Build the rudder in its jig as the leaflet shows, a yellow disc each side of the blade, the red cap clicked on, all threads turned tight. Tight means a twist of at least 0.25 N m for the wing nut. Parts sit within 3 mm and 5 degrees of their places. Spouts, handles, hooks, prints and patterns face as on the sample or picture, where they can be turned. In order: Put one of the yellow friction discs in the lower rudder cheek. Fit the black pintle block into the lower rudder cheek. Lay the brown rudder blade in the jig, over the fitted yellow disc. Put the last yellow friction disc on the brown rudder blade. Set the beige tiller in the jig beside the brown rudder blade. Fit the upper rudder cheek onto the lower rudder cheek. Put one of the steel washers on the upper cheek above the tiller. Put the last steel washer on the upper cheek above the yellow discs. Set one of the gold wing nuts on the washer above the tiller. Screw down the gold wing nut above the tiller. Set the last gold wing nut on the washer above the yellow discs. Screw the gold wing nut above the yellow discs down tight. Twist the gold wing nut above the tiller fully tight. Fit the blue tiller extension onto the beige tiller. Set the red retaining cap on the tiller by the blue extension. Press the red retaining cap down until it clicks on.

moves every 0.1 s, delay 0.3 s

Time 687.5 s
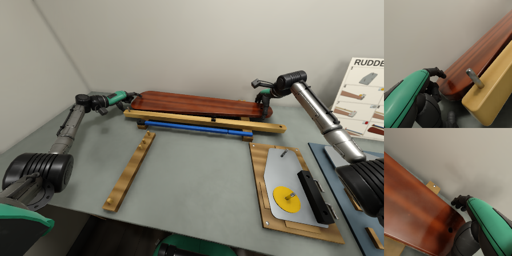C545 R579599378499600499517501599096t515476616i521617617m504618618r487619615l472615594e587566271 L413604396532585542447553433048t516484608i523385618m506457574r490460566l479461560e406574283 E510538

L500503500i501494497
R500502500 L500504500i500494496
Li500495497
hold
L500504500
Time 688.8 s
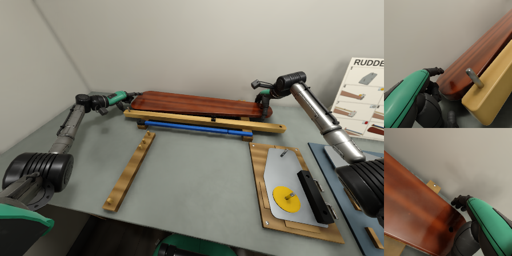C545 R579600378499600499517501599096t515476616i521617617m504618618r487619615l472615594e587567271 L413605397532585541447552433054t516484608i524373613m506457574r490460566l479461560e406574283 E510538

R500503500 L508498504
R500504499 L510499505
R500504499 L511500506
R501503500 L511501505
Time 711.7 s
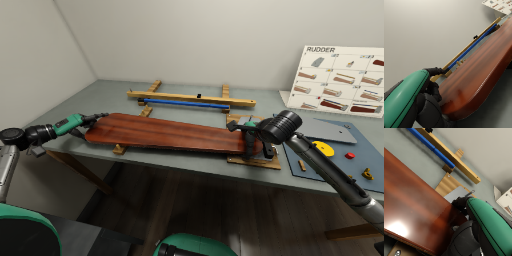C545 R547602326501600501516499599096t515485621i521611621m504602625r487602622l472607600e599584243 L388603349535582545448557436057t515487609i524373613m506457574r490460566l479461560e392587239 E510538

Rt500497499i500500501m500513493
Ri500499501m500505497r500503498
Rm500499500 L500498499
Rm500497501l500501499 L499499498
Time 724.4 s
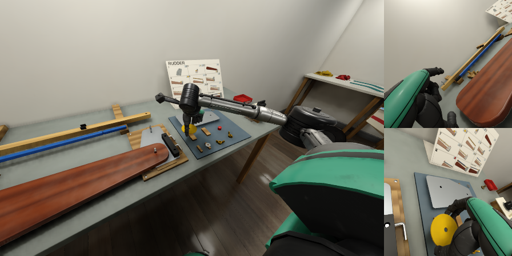C539 R498591358500600500518500598063t515507624i524586625m506584625r490541562l478539556e578551318 L332582227495583556506556417055t516485608i524373613m506457574r490460566l479461560e408582156 E467532

R469504477499492500500e476505506
R478506484500495500500
R487505490
R495504495500499501500
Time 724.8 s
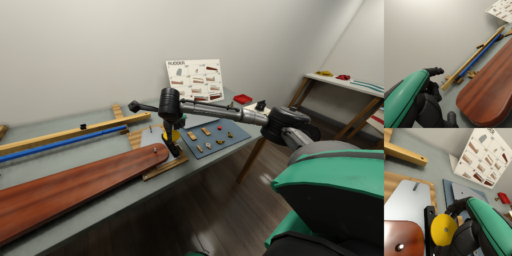C539 R483590346500600500501500600063t515507624i524586625m506584625r490541562l478539556e567554322 L332582227495583556506556417055t516485608i524373613m506457574r490460566l479461560e408582156 E467532

hold
R500500500
hold
hold
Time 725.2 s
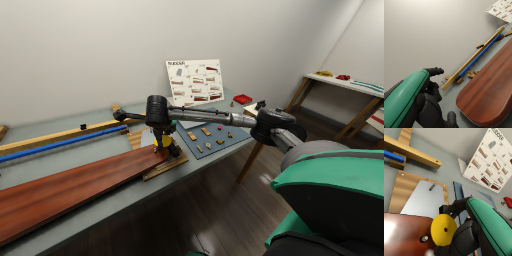C538 R474593340500600500495500600063t515507624i524586625m506584625r490541562l478539556e561556323 L332582227495583556506556417055t516485608i524373613m506457574r490460566l479461560e408582156 E467532

R499500498
R497500496
R494501493
R491501490
R489501488
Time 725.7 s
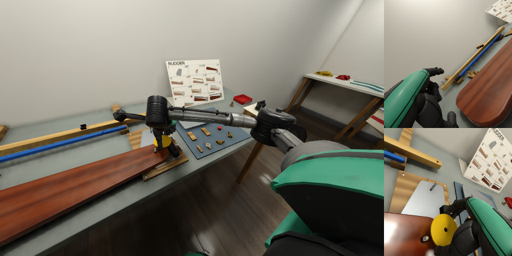C538 R474593340499600500495500600063t515507624i524586625m506584625r490541562l478539556e561556323 L332582227495583556506556417055t516485608i524373613m506457574r490460566l479461560e408582156 E467532

R489502487
R491502490
R494502493
R497501496
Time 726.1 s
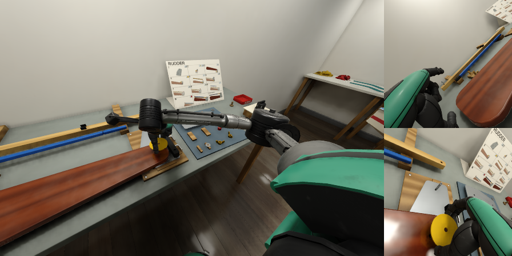C538 R470593336499600500495500600063t515507624i524586625m506584625r490541562l478539556e556557323 L332582227495583556506556417055t516485608i524373613m506457574r490460566l479461560e408582156 E467532

R499501498
hold
hold
hold
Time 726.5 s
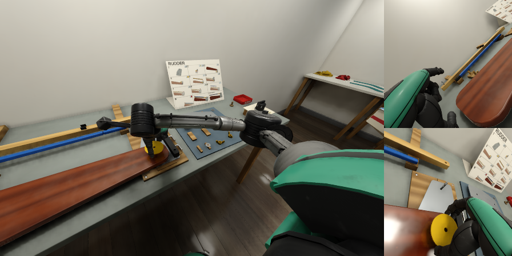C538 R468594332499600500495500600063t515507624i524586625m506584625r490541562l478539556e553559323 L332582227495583556506556417055t516485608i524373613m506457574r490460566l479461560e408582156 E467532

R500500500500500499500
hold
R500500500
R500501501
hold
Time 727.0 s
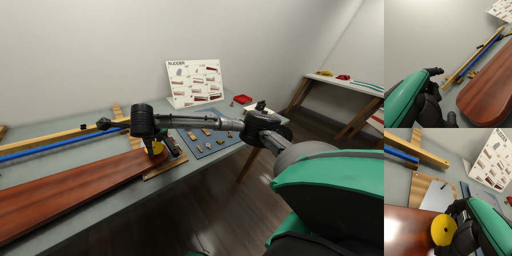C538 R467595332500600500495500600063t515507624i524586625m506584625r490541562l478539556e553559323 L332582227495583556506556417055t516485608i524373613m506457574r490460566l479461560e408582156 E467532

R501502501
R501502501
R501502501
R501502500
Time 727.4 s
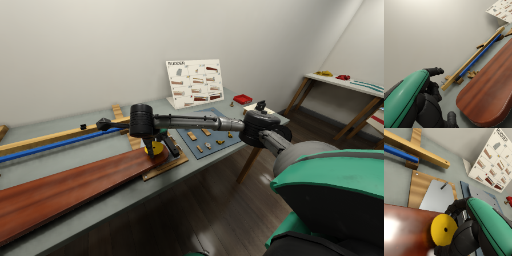C538 R467595332500600500495500600063t515507624i524586625m506584625r490541562l478539556e552559323 L332582227495583556506556417055t516485608i524373613m506457574r490460566l479461560e408582156 E467532

R501502500
R500502500
R500502500
hold
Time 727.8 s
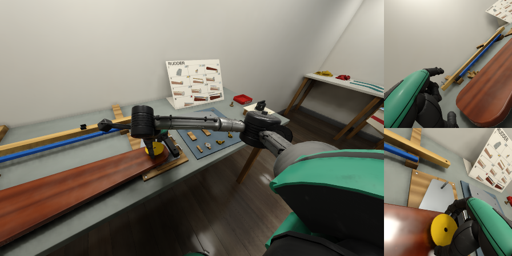C538 R468596333500600500495500600063t515507624i524586625m506584625r490541562l478539556e553559323 L332582227495583556506556417055t516485608i524373613m506457574r490460566l479461560e408582156 E467532

hold
R500500500
hold
hold
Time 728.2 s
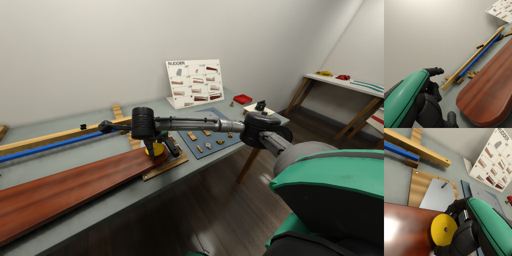C538 R468597333500600500495500600063t515507624i524586625m506584625r490541562l478539556e553559323 L332582227495583556506556417055t516485608i524373613m506457574r490460566l479461560e408582156 E467532

hold
R500501499
R500502500
R500503500
R500504500500500499500
R500504500
hold
R501501500
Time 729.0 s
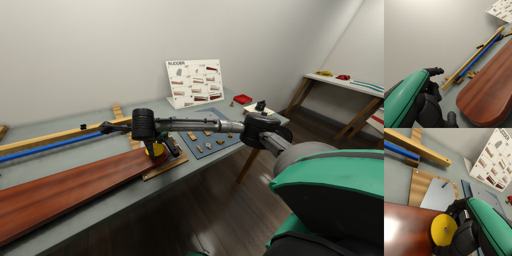C538 R468598333500600500495500600063t515507624i524586625m506584625r490541562l478539556e553560323 L332582227495583556506556417055t516485608i524373613m506457574r490460566l479461560e408582156 E467532

hold
hold
hold
Rt501501500i500499500m500499500
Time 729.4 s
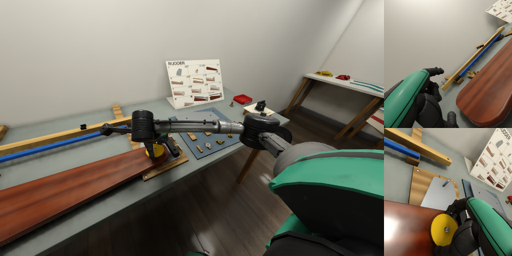C538 R468599333501600500495500600063t515507624i524586625m506584625r490541562l478539556e553560323 L332582227495583556506556417055t516485608i524373613m506457574r490460566l479461560e408582156 E467532

Rt500499500i500499500m500499500
Ri500501500m500501500
Rt500499500i500502500m500502500
Rt500498500i500503500m500503500
Rt500497500i500503500m500504500
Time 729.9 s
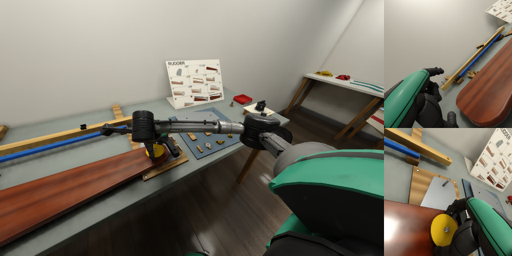C538 R468599333501600500495500600064t515506624i524586625m506584625r490541562l478539556e553560323 L332582227495583556506556417055t516485608i524373613m506457574r490460566l479461560e408582156 E467532

Rt500492500i500508500m500510500r500500502l500500502
Ri500508500m500510500r500499503
hold
Rr500500502l501500501
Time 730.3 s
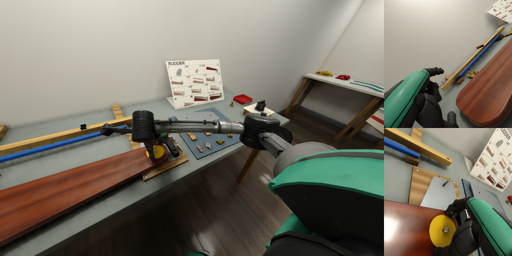C538 R468599333501600500495500600069t515504624i524589626m506587625r490541562l478539556e553560323 L332582227495583556506556417055t516485608i524373613m506457574r490460566l479461560e408582156 E467532

Rr500500502l501500501
hold
Rl500500501
hold
R500498500
R500496500
R500489499e499493503
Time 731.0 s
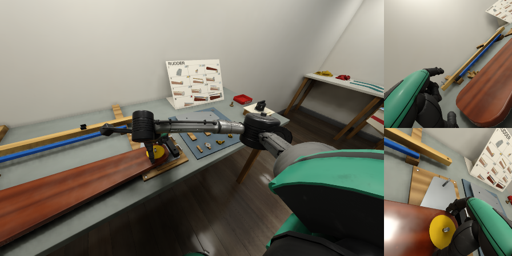C538 R468599333501600500495500600084t515497624i524596626m506596625r490540566l479539559e553560323 L332582227495583556506556417055t516485608i524373613m506457574r490460566l479461560e408582156 E467532

R500479499
R500475500
R499478500
R500486500
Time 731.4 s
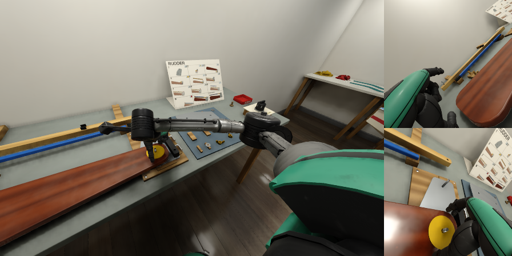C539 R468597332501600500495500600084t515497624i524596626m506596625r490540566l479539560e553559323 L332582227495583556506556417055t516485608i524373613m506457574r490460566l479461560e408582156 E467532

R500494500
hold
hold
Lt500500501i500501501m500500501
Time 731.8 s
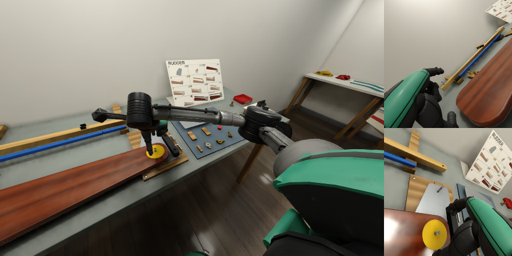C539 R468588333501600500495500600084t515497624i524596626m506596625r490540566l479539560e552555324 L333582227495583556506556417055t516485608i524373613m506457574r490460566l479461560e408582156 E467532

Lt501504508i500506504m499499512
Lt501513515i500513508m499490532
Lt499523513i500517509m499461546
Lt499522506i500515507m501441536
Lm501457517
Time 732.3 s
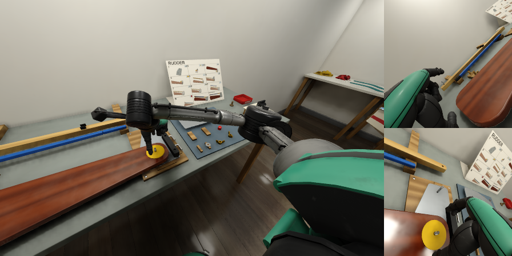C539 R468588332501600500495500600084t515497624i524596626m506596625r490540566l479539560e552555324 L333582227495583556506556417055t516486610i524375614m506457578r490460566l479461560e408582156 E467532

Lm501475501
Lt500502500m501489499
hold
Lm500497500
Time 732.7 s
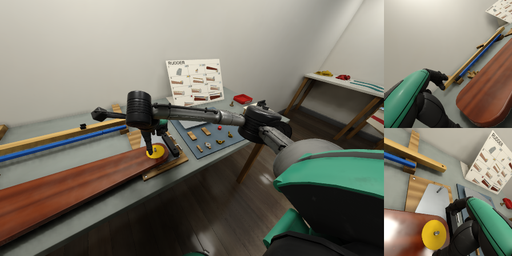C539 R468588332501600500495500600084t515497624i524596626m506596625r490540566l479539560e552555324 L333582227495583556506556417093t515509623i524393624m506410626r490460566l479461560e408582156 E467532

hold
R501497503500498501500t500505500i500495500m500495500 L501500504t500494501i500509501m500506500
R502493507500495501500t500511500i500489500m500489500 L503500511498498500500t500488501i500515501m500512500
R502489515500491500500t500512500i500489500m500488500 L505500522495496500500t500485501i500514500m500512500
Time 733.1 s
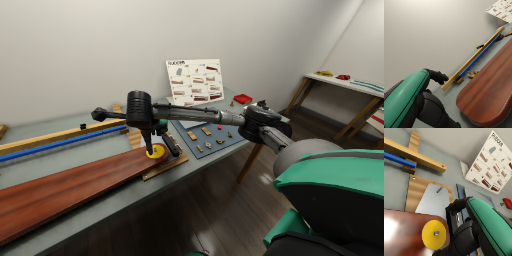C539 R468588332501600500495500600084t515497624i524596626m506596625r490540566l479539560e552555324 L333582227495583556506556417096t515513623i524394624m507394625r490460566l479461560e408582156 E467532

R503485524500486500500t500511500i500489500m500488500 L508500535493494499500i500512500m500512500
R500485532500483501500t500511500i500489500m500489500 L509500546492493499500i500513500m500512500
R495489539500484501500i500495500m500495500 L511501552491492499500i500513500m500512500
R490494544500486500500t500503500i500496500m500496500e502493501 L511501556490491498500t499499498i500505500m500512500
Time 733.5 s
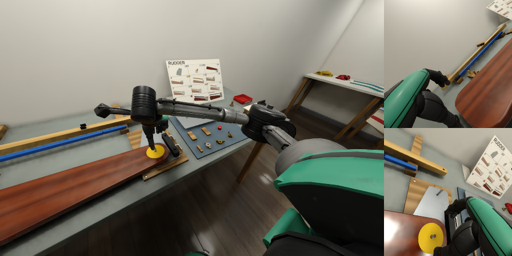C539 R468585336501600500487500599065t515506625i524587626m506587625r490540566l479539560e555554325 L333582232494585553508553416081t515503624i523409625m506404625r490460566l479461560e408582156 E467532

R485501546500488500500t500498500i500499500m500499500e493496502 L511501557490491497500t500493499i500504500m500505500
R483505543500491501500t500505499i499495499m500496499r500500499l500500499e487500502 L511501552491492498500t500488500m500505500e470459512
R485506536501493501500t500501500i500499500m500499500r499500500l500499500e486501502 L509501544492493498500t500498500i500501500m500501500e474462515
R487505531501494501500t500505500i500497500m500497500l501500500e486500501 L507500537494493498500t500492500i500505500m500506499r500500499l500500499e480478523
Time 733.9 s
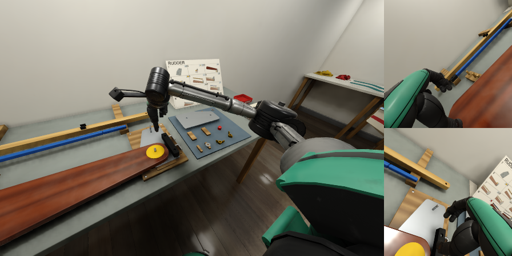C539 R466580352501600500464500593046t515516625i524578626m506577625r490540566l479539560e559550324 L337583253491592539520540411059t515496624i523423625m506419625r490460566l479461560e401575157 E467532

R488505530501495501500t500499500i500501500m500501500 L506500537494493498500t500497500i501500500m500501500r499500500l501500500e487506537
R487505531501495501500 L507500544493492497500t500495500i500499500r500500501e490521555
R487506530500495500500t500499500 L509501552492492496500r500500501l500500501
R490505523500496500500 L509500556491491496500
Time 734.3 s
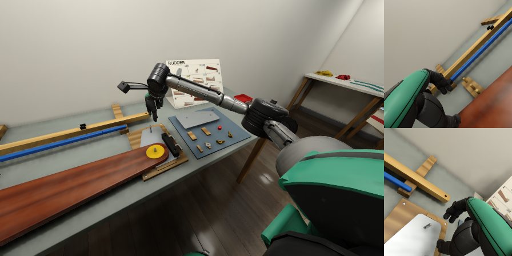C539 R459582368500600500453501588041t515518624i524575625m506575625r490540566l479539559e553550325 L341584273491596526531527409048t515488624i523425625m506424625r490460566l479461559e390561164 E467532

R494503514500497501500 L510500555491491496500t500499500
R497501506 L510499551492492497500
L509499543493493497500
R500499499501500500500 L506500531495494498500
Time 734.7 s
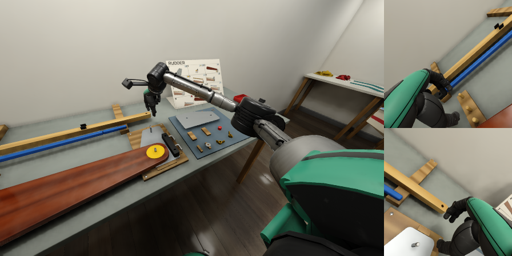C539 R454584381500600499447501585042t515518624i524575625m506576625r490540566l479539560e545550325 L345585293495599512544513411044t515483624i523424625m506424625r490460566l479461560e387568191 E467532

L504501519497496499500
hold
L500500501
L500499500500500500500
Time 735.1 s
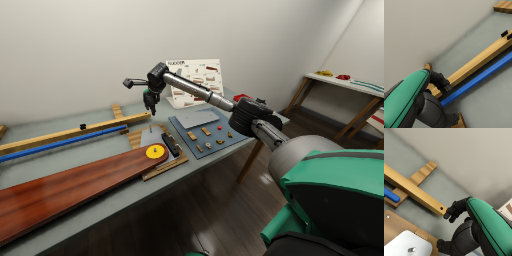C539 R453585382500600500445500584042t515518624i524575625m506576625r490540566l479539560e543550325 L348585312499600501553502415043t515482624i523424625m506424625r490460566l478461560e389565215 E467532

L500499500
hold
B501500500
B506500500
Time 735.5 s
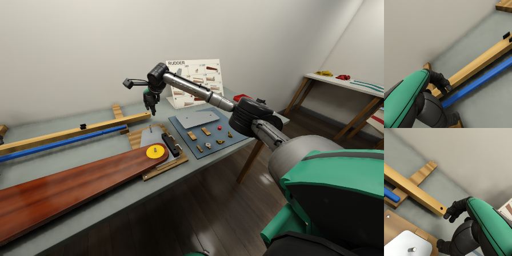C539 R453585382500600500445500584042t515518624i524575625m506576625r490540566l479539560e544550326 L349585314499600500554500416043t515482624i523424625m506424625r490460566l478461560e390565218 E467532

B513499500
B521498500
B526498500
B529498500
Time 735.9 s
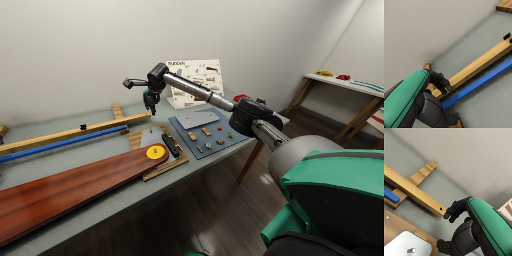C538 R453584382499600500445499584042t515518624i524575625m506576625r490540566l479539560e543550326 L349585314499600500554501416043t515482624i523424625m506424625r490460566l478461560e390565218 E467532

B529498500
B527498500
B522499500
B514499501
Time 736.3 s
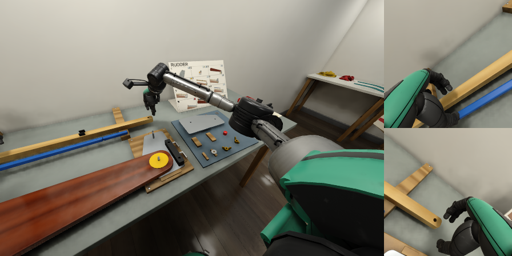C539 R453585382500600500446500584042t515518624i524575625m506576625r490540566l479539560e545550324 L349586314500600500554500416043t515482624i523424625m506424625r490460566l478461560e391565216 E467532

B506499500
hold
hold
hold
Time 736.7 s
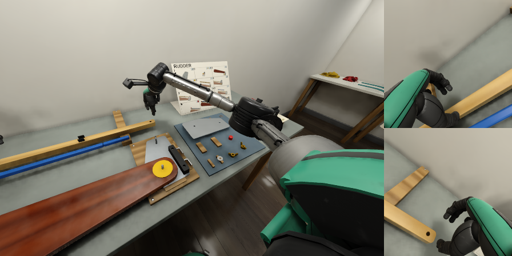C539 R454585382500600500445500584042t515518624i524575625m506576625r490540566l479539560e544550324 L349586313500600500554500416043t515482624i523424625m506424625r490460566l478461560e391564217 E467532

hold
hold
hold
L501499499
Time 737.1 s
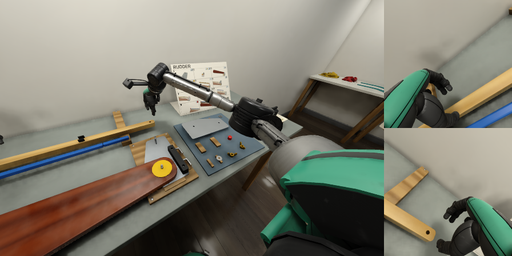C538 R453584382500600500445500584042t515518624i524575625m506576625r490540566l479539560e543550326 L349585314499600500554500416043t515482624i523424625m506424625r490460566l478461560e390565219 E467532

hold
hold
R503497495 L504497495
R507493490 L507493490
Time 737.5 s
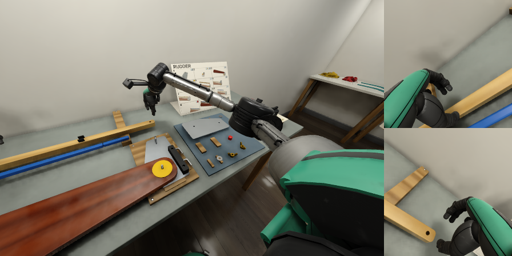C539 R453585382500600500445500584042t515518624i524575625m506576625r490540566l479539560e544550326 L349585314500600500554500416043t515482624i523424625m506424625r490460566l478461560e390565218 E467532

R510492488 L509491487
R509494489 L509494488
R502501499 L502502499
R495509510 L494509510
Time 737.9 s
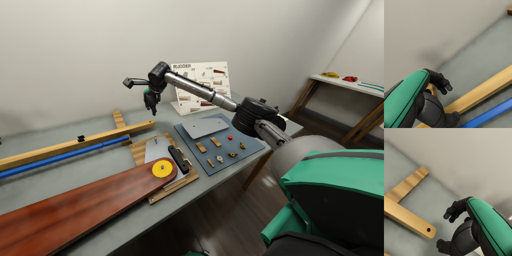C539 R455583379500600500446500584042t515518624i524575625m506576625r490540566l479539560e546550325 L351583311499600500555500416043t515482624i523424625m506424625r490460566l478461560e389565216 E467532

R491512514 L491512515
R492510512 L492510513
R496505506 L496504506500500500500
L500500501
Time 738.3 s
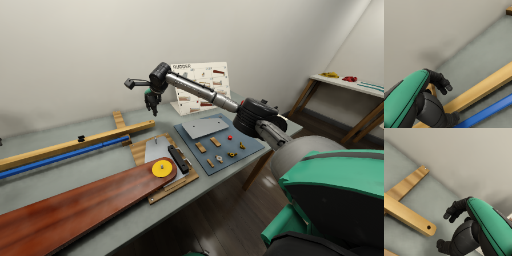C539 R455584381500600500445500584042t515518624i524575625m506576625r490540566l479539560e547551326 L351585312500600500554500416043t515482624i523424625m506424625r490460566l478461560e389566215 E467532

hold
hold
E502500
E518500
